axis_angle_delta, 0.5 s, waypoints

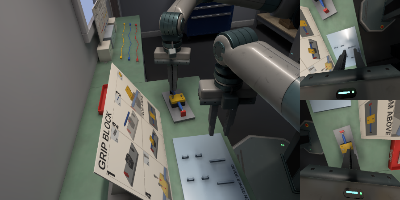R 592 112 104, 0 0 -100, 100 -1 0, 3. L 427 361 142, 0 0 -100, -99 -15 0, 30. Base. Camera 498 778 597, 22 -74 -64, -97 -21 -9

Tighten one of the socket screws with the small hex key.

right position: 0.0 -0.2 1.0; rotation: -0.02 0.01 1.00 4.9; gripper: 0.0
left position: 0.0 0.0 0.0
base: 0.0 0.0 0.0
